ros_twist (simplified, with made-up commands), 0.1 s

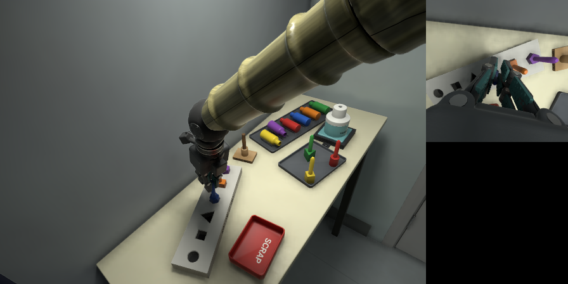R 901 -138 894, 24 -6 -97, -26 -96 -1, 10. Camera 551 170 1397, 55 -55 -63, -77 -63 -13

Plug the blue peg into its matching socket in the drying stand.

twist: {linear: {x: 0.000, y: 0.000, z: 0.000}, angular: {x: 0.00, y: 0.00, z: 0.00}}
gripper: {position: 0.030}
